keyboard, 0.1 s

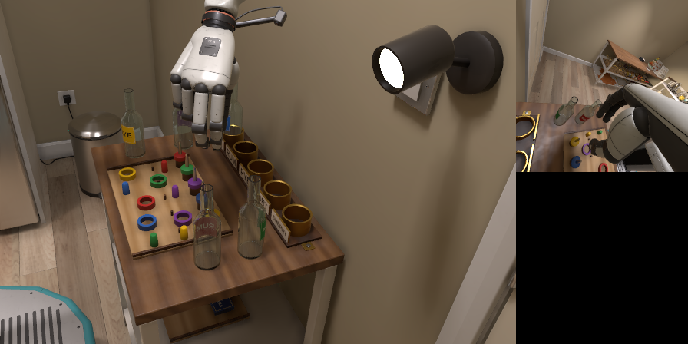R -59 446 791, -1 100 0, -20 0 -98, 51, tips 21 30 176, 33 102 178, 9 102 178, -14 57 94, -30 55 85. Base. Camera 690, 3 56 83, 100 -5 0

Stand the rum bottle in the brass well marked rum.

> a2 r1 s20 e4
